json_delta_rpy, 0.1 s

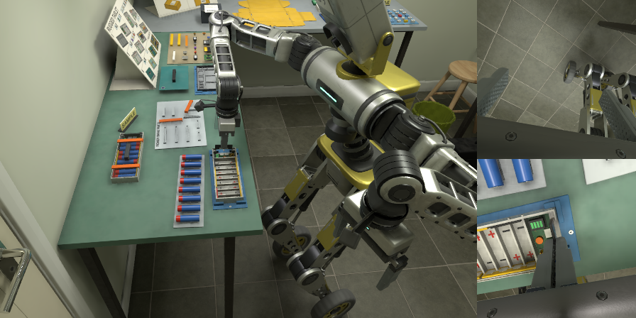R 333 -194 873, 6 -2 -100, -30 -95 0, 2. L 300 400 1060, 0 0 -100, 6 -100 0, 110. Base. Camera 658 625 1623, -31 -66 -68, -92 40 2

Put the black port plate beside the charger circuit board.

{"right": {"position": {"x": -0.2, "y": -0.7, "z": -1.3}, "grip": 0.00}}
